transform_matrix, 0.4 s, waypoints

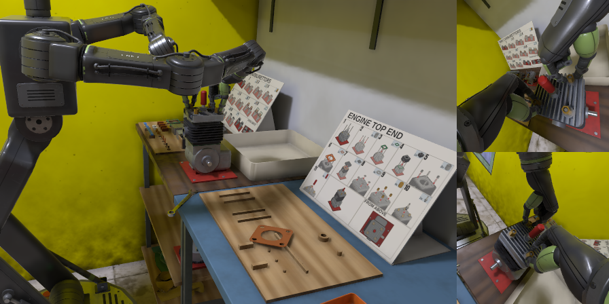R 532 -32 240, -7 5 -100, -41 91 7, 5, tips 15 33 125, 15 61 126, 7 45 63, -10 43 56, -22 42 51. L 460 40 240, 9 1 -100, -76 -64 -7, 5, tips 15 -32 125, 16 -60 125, 7 -45 63, -10 -42 56, -22 -41 51. Base. Camera 112 -1225 559, 34 87 -35, 94 -35 4
right matrix: -0.909 -0.410 -0.071 0.532 -0.413 0.909 0.045 -0.032 0.046 0.071 -0.996 0.240; gripper: 0.005; thumb: 0.015 0.033 0.125; index: 0.015 0.061 0.126; middle: 0.007 0.045 0.063; ring: -0.010 0.043 0.056; little: -0.022 0.042 0.051
left matrix: 0.639 -0.764 0.088 0.460 -0.767 -0.641 0.008 0.040 0.050 -0.072 -0.996 0.240; gripper: 0.005; thumb: 0.015 -0.032 0.125; index: 0.016 -0.060 0.125; middle: 0.007 -0.045 0.063; ring: -0.010 -0.042 0.056; little: -0.022 -0.041 0.051
base: 0.000 0.000 0.000

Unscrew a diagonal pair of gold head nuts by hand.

right matrix: -0.966 0.259 -0.029 0.531 0.256 0.963 0.083 -0.033 0.049 0.073 -0.996 0.240; gripper: 0.009; thumb: 0.015 0.030 0.124; index: 0.015 0.063 0.126; middle: 0.007 0.045 0.068; ring: -0.010 0.041 0.062; little: -0.021 0.040 0.056
left matrix: 0.010 -0.998 0.068 0.459 -0.998 -0.013 -0.055 0.040 0.055 -0.068 -0.996 0.239; gripper: 0.008; thumb: 0.015 -0.030 0.125; index: 0.016 -0.061 0.125; middle: 0.007 -0.045 0.065; ring: -0.010 -0.041 0.058; little: -0.021 -0.040 0.051
